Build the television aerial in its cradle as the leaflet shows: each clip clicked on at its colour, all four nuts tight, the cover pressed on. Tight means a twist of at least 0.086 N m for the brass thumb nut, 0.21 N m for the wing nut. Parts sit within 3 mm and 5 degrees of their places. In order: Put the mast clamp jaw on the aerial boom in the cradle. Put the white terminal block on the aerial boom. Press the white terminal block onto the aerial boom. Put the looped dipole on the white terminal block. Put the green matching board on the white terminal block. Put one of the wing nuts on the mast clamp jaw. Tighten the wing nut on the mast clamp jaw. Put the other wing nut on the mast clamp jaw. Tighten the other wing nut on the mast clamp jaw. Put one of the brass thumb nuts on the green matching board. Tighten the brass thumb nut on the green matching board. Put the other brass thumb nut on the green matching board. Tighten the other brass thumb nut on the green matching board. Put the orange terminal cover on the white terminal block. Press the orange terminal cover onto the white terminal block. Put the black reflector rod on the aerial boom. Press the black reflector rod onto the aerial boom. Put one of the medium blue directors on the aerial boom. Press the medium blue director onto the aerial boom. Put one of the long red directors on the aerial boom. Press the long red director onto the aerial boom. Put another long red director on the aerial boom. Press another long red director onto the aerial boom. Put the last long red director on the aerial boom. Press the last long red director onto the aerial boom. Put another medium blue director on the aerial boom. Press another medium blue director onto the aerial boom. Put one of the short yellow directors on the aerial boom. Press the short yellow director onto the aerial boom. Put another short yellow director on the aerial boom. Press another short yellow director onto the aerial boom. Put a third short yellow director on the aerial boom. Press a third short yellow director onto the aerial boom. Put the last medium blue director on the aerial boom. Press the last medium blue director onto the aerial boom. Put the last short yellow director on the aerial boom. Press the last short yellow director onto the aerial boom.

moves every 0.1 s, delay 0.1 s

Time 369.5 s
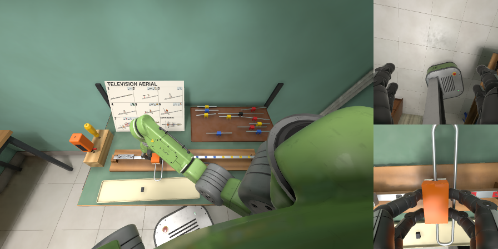C556 R464673322500600500600500501036t518474646i518526646m482526646r482474647e525622277 L383659170500600500484500599126t518574647i518426647m482426647r482574647e441624212 E475555

Rt500499500i500501500m500501500r500499500
Rt500499500i500501500m500501500r500499500
Rt500498500i500502500m500502500r500498500
Rt500498500i500502500m500502500r500498500
Rt500496500i500504500m500504500r500496500
R501500500r500496500
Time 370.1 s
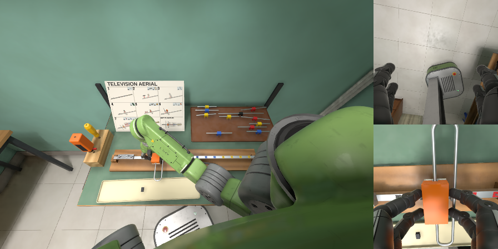C556 R464673321500600500600500501042t518471646i518529646m482529646r482471647e525623276 L383659170500600500484500599126t518574647i518426647m482426647r482574647e442624212 E475555

hold
Rt500499500
R501498499t500499500
R501495499
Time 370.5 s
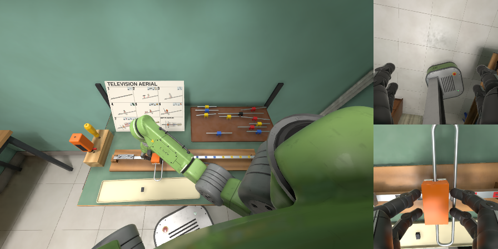C556 R464673321500600500600500501047t518469646i518531646m482532646r482469647e525623276 L383659170500600500484500599126t518574647i518426647m482426647r482574647e441624212 E475555

R501491500
R501489500
R501490500
R502494500
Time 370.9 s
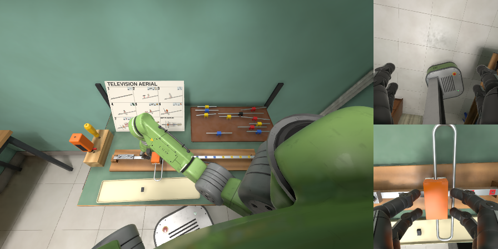C556 R464670321500600500600500501047t518468646i518531646m482532646r482469647e525621277 L383659170500600500484500599126t518574647i518426647m482426647r482574647e441624212 E475555

hold
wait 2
Rt500505500i500495500m500495500r500506500
R501499499500499500500t500511500i500489500m500489500r500511500
Rt500511500i500488500m500488500r500512500
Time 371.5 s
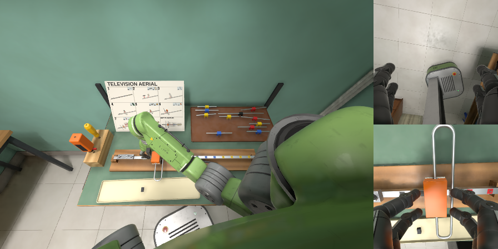C556 R464669322500600500600500501046t518469646i518531646m482531646r482469647e525621277 L383659170500600500484500599126t518574647i518426647m482426647r482574647e441624212 E475555

Rt500508500i500492500m500492500r500508500
R501500500t500504499i500493498m500493498r500508498
Rt500501500i500499500m500499500r500501500
Rt500502500i500497500m500497499r500504499
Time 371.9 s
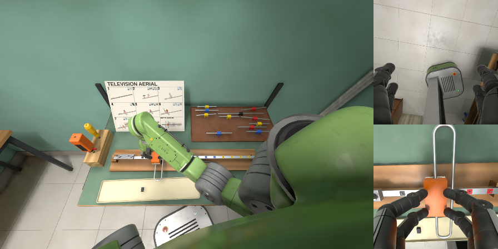C556 R464669321500600500600500502021t518481646i518518646m482519646r482481646e525620277 L383659170500600500484500599126t518574647i518426647m482426647r482574647e441624212 E475555

Rt500505499i500493499m500493499r500508498
Ri500493498m500493498
Rr500508497
hold
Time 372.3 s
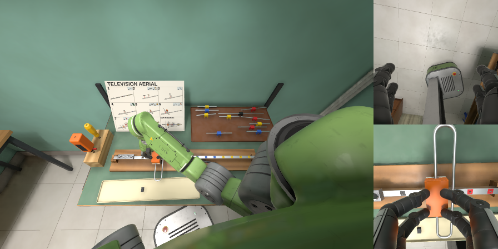C556 R464669321500600500600500502011t518485645i518513645m482513645r482482646e525620277 L383659170500600500484500599126t518574647i518426647m482426647r482574647e442624212 E475555

hold
hold
hold
hold
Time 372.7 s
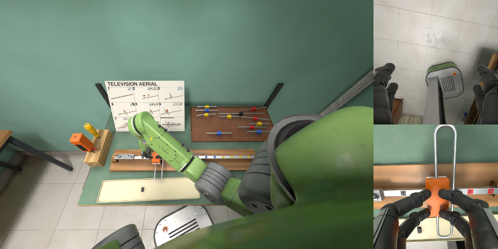C556 R464669321500600500600500502010t518486645i518512644m482512644r482483646e525620277 L383659170500600500484500599126t518574647i518426647m482426647r482574647e442624212 E475555

R503500500
hold
hold
hold
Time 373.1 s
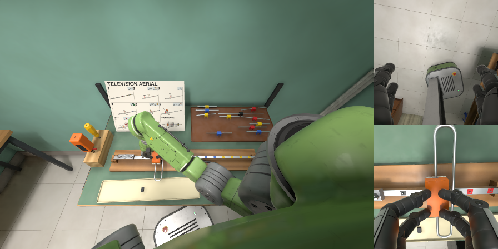C555 R464669321500600500600500502010t518486645i518512644m482512644r482483645e525620277 L383659170500600500484500599126t518574647i518426647m482426647r482574647e442624212 E475555

hold
hold
hold
hold
R501500500500500500500
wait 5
R502502500
R502505500
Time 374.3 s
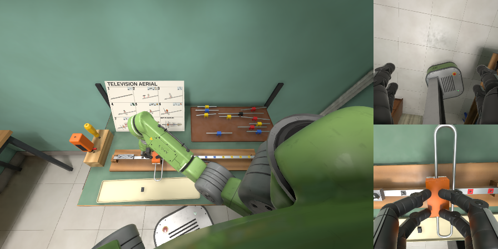C556 R463669321500600500600500502010t518486645i518512644m482512644r482484645e525620277 L383659170500600500484500599126t518574647i518426647m482426647r482574647e442624212 E475555

R503506500
R503507500r500505499
R503509499i500499500m500499500r500507499
R503511499t500501499i500497499m500497499r500508498
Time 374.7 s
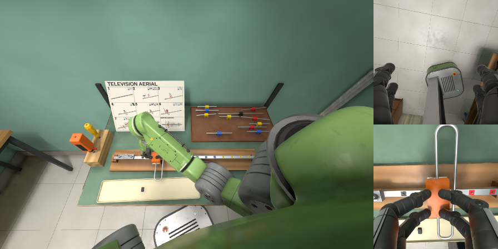C555 R463669322499600500600501502010t518486645i518512644m482512644r482484645e525621277 L383659170500600500484500599126t518574647i518426647m482426647r482574647e442624212 E475555

R504513499t500502499i500496498m500496499r500509497
R504515500t500503499i500496498m500494499r500510497
R504517500i500496498m500494498r500511496
R505518500t500503500i500496499m500494499r500512497
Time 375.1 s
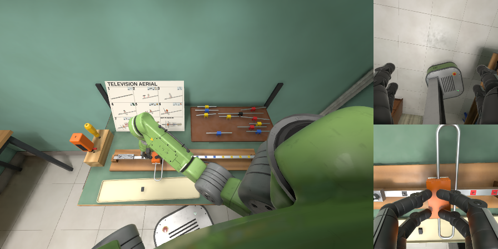C555 R462670322498600501600502502004t518488643i518508642m482510642r482485644e525622278 L383659170500600500484500599126t518574647i518426647m482426647r482574647e442624213 E475555

R502500502500500500500t500504499i500496498m500494499r500512496
Ri500496498m500496499r500512496
Rt500503499i500496498m500496498r500513495
Rt500503499i500495498m500496498r500513495
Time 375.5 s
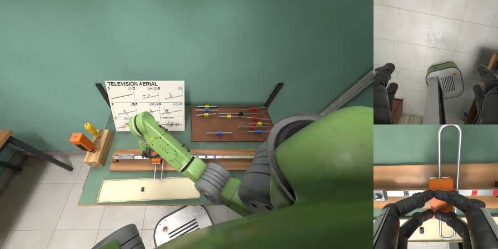C556 R462669322497600500600503502000t518491642i518505641m482504641r482489643e525621277 L383659170500600500484500599126t518574647i518426647m482426647r482574647e442624212 E475555

Rt500504498i500494497m500496498r500514494
hold
R502500500500500500500t500502499i500497499m500499500r500511495
hold
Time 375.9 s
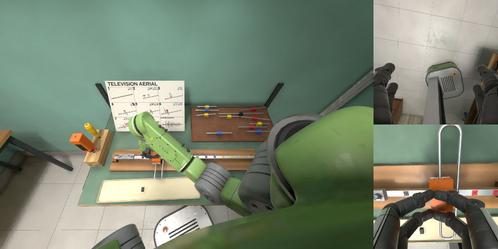C555 R462670322498600500600502502000t518492642i518504641m482502640r482489643e525621277 L383659170500600500484500599126t518574647i518426647m482426647r482574647e442624212 E475555

R502500500r500511496
Rm500499500
R501499500500500500500
hold
